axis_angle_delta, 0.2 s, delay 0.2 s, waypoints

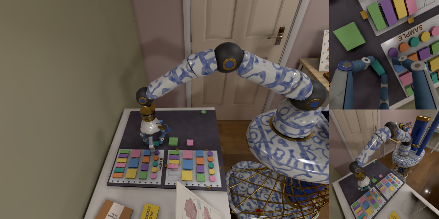R 645 62 27, -2 19 -98, 82 56 9, 46, tips 0 -33 146, 25 14 146, -27 16 146. Base. Camera 473 565 715, 14 -72 -68, -99 -9 -11

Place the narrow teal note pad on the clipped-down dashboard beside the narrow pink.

position: -0.6 0.9 1.7; rotation: 0.79 -0.55 -0.27 0.1; gripper: 4.4; thumb: 0.0 0.1 0.0; index: 0.0 0.0 0.0; middle: 0.1 -0.1 0.1
base: 0.0 0.0 0.0
